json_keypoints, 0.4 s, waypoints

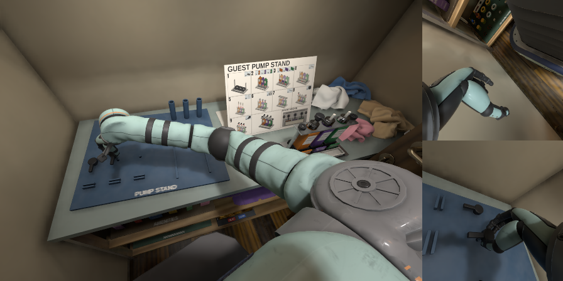R 570 56 881, 0 0 -100, 85 52 0, 22, tips 13 21 104, 20 56 105, 5 56 105. L 24 326 526, -48 23 -85, -86 5 50, 39, tips 13 -4 104, 12 -75 105, 6 -36 62. Base. Head -31 46. Camera 111 -41 1390, 52 -36 -77, -52 -85 5
{"right": {"points": [570.1, 56.5, 1001.4, 552.4, 45.4, 881.4, 588.2, 67.3, 881.4], "thumb": [13.2, 21.4, 104.2], "index": [20.3, 55.7, 105.1], "middle": [5.0, 56.3, 104.6]}, "left": {"points": [82.3, 298.6, 627.6, -1.0, 327.7, 541.1, 49.9, 325.0, 511.3], "thumb": [13.1, -4.0, 104.1], "index": [12.3, -75.1, 105.2], "middle": [5.5, -36.3, 62.1]}, "base": [0.0, 0.0, 0.000], "head": [-0.548, 0.803]}

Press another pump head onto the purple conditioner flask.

{"right": {"points": [571.0, 56.1, 1019.5, 559.5, 48.8, 899.6, 582.6, 62.9, 899.5], "thumb": [15.9, 49.3, 93.3], "index": [17.9, 41.3, 100.3], "middle": [4.6, 42.9, 99.1]}, "left": {"points": [82.2, 298.4, 627.6, -1.1, 327.7, 541.1, 50.0, 325.0, 511.3], "thumb": [13.0, -4.1, 104.1], "index": [12.3, -75.2, 105.2]}}
